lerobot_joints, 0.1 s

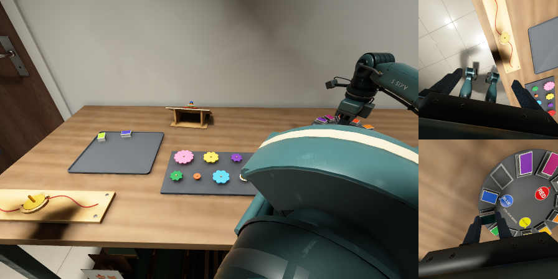R joints 89 131 -85 79 -89 94 -39, 35 -721 48, 1 1 -100, -22 -98 -1, 31. L joints 122 10 -98 74 -59 96 -116, 462 4 225, 0 0 -100, 0 -100 0, 110. Torso joints 255. Base. Head -54 37. Camera 81 -70 397, 47 -65 -60, -81 -59 0
{"right_j1.pos": 88.7, "right_j2.pos": 130.8, "right_j3.pos": -85.3, "right_j4.pos": 79.3, "right_j5.pos": -89.0, "right_j6.pos": 94.0, "right_j7.pos": -39.0, "right_grip.pos": 28, "left_j1.pos": 121.6, "left_j2.pos": 9.9, "left_j3.pos": -98.2, "left_j4.pos": 74.0, "left_j5.pos": -59.4, "left_j6.pos": 96.4, "left_j7.pos": -116.4, "left_grip.pos": 100, "t1.pos": 254.9, "forward.pos": 0.0, "left.pos": 0.0, "turn_left.pos": 0.0, "pan.pos": -53.9, "tilt.pos": 36.9}

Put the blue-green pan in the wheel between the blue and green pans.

{"right_j1.pos": 88.9, "right_j2.pos": 130.8, "right_j3.pos": -85.7, "right_j4.pos": 79.3, "right_j5.pos": -89.1, "right_j6.pos": 93.7, "right_j7.pos": -39.0, "right_grip.pos": 25, "left_j1.pos": 121.6, "left_j2.pos": 9.9, "left_j3.pos": -98.2, "left_j4.pos": 74.0, "left_j5.pos": -59.4, "left_j6.pos": 96.4, "left_j7.pos": -116.4, "left_grip.pos": 100, "t1.pos": 254.9, "forward.pos": 0.1, "left.pos": 0.2, "turn_left.pos": 0.0, "pan.pos": -53.9, "tilt.pos": 36.9}
